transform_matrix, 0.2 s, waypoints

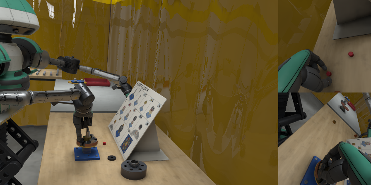R 386 -164 942, 4 1 -100, -20 98 0, 9, tips 15 29 125, 15 62 126, 7 45 63, -10 42 56, -22 42 51. L 624 363 883, 0 0 -100, -77 63 0, 11, tips 15 -28 124, 15 -65 125, 6 -44 74, -10 -40 66, -21 -39 60. Base. Camera 532 -1151 1337, 8 98 -20, 99 -6 9
right matrix: -0.980 -0.196 0.044 0.386 -0.196 0.981 0.008 -0.164 -0.045 -0.001 -0.999 0.942; gripper: 0.009; thumb: 0.015 0.029 0.125; index: 0.015 0.062 0.126; middle: 0.007 0.045 0.063; ring: -0.010 0.042 0.056; little: -0.022 0.042 0.051
left matrix: -0.634 -0.773 0.000 0.624 -0.773 0.634 0.001 0.363 -0.001 0.001 -1.000 0.883; gripper: 0.011; thumb: 0.015 -0.028 0.124; index: 0.015 -0.065 0.125; middle: 0.006 -0.044 0.074; ring: -0.010 -0.040 0.066; little: -0.021 -0.039 0.060
base: 0.000 0.000 0.000

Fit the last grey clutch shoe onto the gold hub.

right matrix: -0.980 -0.196 0.045 0.386 -0.196 0.981 0.008 -0.164 -0.046 -0.001 -0.999 0.943; gripper: 0.012; thumb: 0.015 0.027 0.124; index: 0.015 0.066 0.125; middle: 0.007 0.045 0.065; ring: -0.010 0.041 0.057; little: -0.021 0.041 0.052
left matrix: -0.634 -0.773 0.003 0.624 -0.773 0.634 0.001 0.362 -0.003 -0.001 -1.000 0.876; gripper: 0.007; thumb: 0.015 -0.032 0.124; index: 0.015 -0.062 0.125; middle: 0.006 -0.043 0.074; little: -0.021 -0.040 0.060
